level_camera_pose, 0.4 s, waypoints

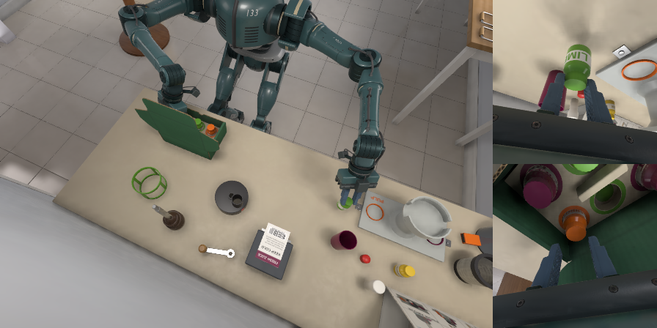R -273 733 499, -24 94 -22, 67 0 -74, 38. L 351 741 202, 2 86 -50, 100 1 5, 28. Base. Camera 1612, 1 91 41, 100 -1 0
R432683375476594478567500426038 L588685301502586450600501505028 B500500500

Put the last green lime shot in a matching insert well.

R423667391502599487538487409038 L563676317502586449600501505024
